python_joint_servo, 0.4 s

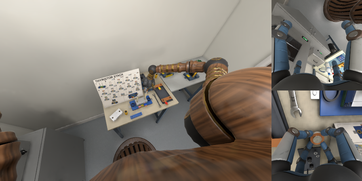R joints 63 80 -119 100 79 -60 -4, 608 -361 21, 0 12 -99, 72 69 8, 44, tips 0 -30 178, 33 0 178, -1 33 178, -30 0 178. L joints 7 110 59 143 -126 -91 -66, 128 525 514, 0 0 -100, 0 -100 0, 195, tips 0 110 179, 110 0 179, 0 -110 179, -110 0 179. Torso joints 476. Base. Head -22 55. Camera 103 -28 850, 53 -22 -82, -38 -93 0
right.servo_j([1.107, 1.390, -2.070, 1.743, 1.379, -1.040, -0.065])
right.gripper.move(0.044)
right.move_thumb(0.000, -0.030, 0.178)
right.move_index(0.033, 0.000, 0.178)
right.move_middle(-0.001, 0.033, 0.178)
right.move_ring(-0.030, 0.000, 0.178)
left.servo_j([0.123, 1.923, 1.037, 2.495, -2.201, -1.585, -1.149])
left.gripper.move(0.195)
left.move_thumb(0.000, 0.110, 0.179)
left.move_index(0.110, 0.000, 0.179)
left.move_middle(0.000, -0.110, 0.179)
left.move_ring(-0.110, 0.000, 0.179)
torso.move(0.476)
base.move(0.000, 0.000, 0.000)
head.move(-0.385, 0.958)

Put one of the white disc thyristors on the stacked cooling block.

right.servo_j([1.136, 1.453, -2.018, 1.839, 1.395, -1.086, 0.152])
right.gripper.move(0.029)
right.move_thumb(0.000, -0.017, 0.172)
right.move_index(0.012, 0.001, 0.168)
right.move_middle(0.000, 0.013, 0.169)
right.move_ring(-0.010, -0.001, 0.168)
left.servo_j([0.124, 1.924, 1.038, 2.495, -2.201, -1.584, -1.150])
head.move(-0.383, 0.959)
